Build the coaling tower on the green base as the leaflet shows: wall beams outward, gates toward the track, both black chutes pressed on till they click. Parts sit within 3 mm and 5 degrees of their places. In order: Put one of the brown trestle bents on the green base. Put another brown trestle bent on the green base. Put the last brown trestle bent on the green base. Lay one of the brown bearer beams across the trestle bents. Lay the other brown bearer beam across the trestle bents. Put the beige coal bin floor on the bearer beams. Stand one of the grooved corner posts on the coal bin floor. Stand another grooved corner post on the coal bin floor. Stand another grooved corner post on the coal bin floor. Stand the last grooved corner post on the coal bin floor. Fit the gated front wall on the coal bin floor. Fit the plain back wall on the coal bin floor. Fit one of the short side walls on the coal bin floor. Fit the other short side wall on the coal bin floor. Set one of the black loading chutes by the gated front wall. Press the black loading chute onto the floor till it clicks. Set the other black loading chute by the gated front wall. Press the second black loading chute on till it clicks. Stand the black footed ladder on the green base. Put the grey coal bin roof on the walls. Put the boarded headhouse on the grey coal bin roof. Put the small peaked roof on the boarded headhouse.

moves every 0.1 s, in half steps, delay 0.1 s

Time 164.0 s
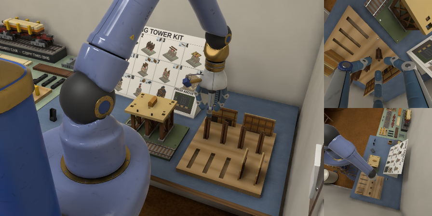C534 R547650473500600500516500599033t500475647i521512647m479513647e507527435

R500548504
R501558502
R500554500
R500544500
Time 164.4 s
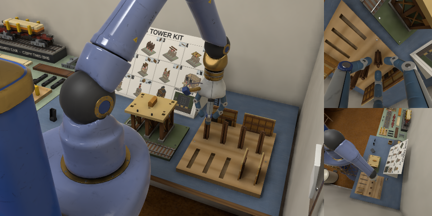C534 R547660474499600500516500599033t500475647i521512647m479513647e511532439

R500530500
R500518500
R500508500
hold
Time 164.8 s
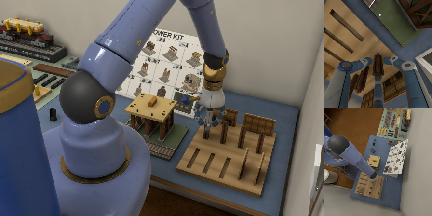C534 R547667474500600500516500599033t500475647i521512647m479513647e514537442

hold
Rt500503500i497498500m503498500
Rt500505500i495497500m505496500
Rt500505500
Rt500505500i495497500m506497500
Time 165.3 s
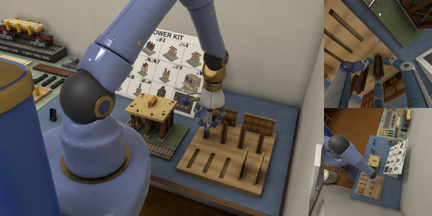C534 R547668474500600500516500599027t500478647i518510647m482511647e514537442

Rt500505500i495497500m506497500
Rt500505500i495497500m506497500
Rt500505500i495497499m506496499
Rt500502499i497498498m504498498
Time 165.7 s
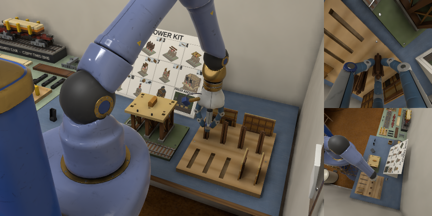C534 R547667474500600500516500599017t500483647i515508648m486508648e514537442

Rt500504497i492496496m508495495
Rt500507496i490495494m511494493
R500498500m510494494
R499488498
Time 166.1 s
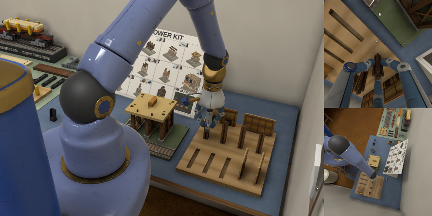C534 R547668474500600500516500599015t500484646i514507647m487507647e514537442

R499478498i491496496
R500476500499500498500m510495495
R500482500
hold
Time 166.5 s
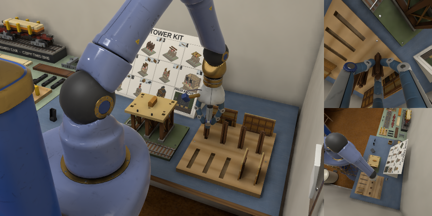C534 R547663474500600500516500599015t500484646i514507647m487507647e512535441

hold
hold
R494484505
R485466510
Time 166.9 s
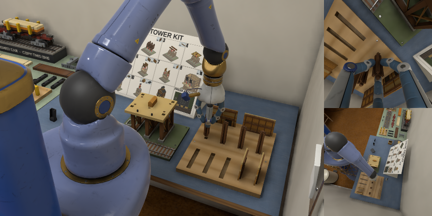C534 R547663474500600500516500599015t500484646i514507647m487507647e512534441

R470444516
R455426526
R437416535
R426416541
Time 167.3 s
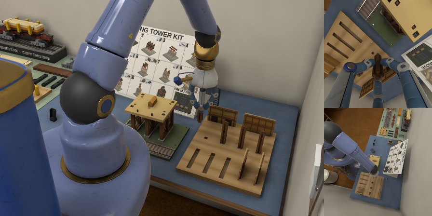C534 R539649479501600500517500599015t500484646i514507647m487507647e504527438

R418422545499500503500
R410434547
R400450550
R394466551
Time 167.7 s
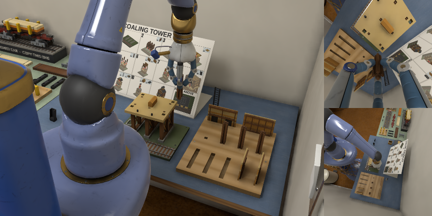C534 R521633489500600500517500599015t500484646i514507647m487507647e491519434

R394490548
R401512543499502503500
R422524532
R446526522
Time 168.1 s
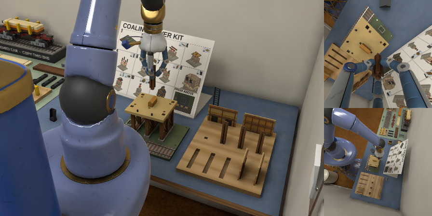C534 R498632500500600499518501598015t500484646i514507647m487507647e481518438

R468520512
R485512506i490497495
R494506501
hold
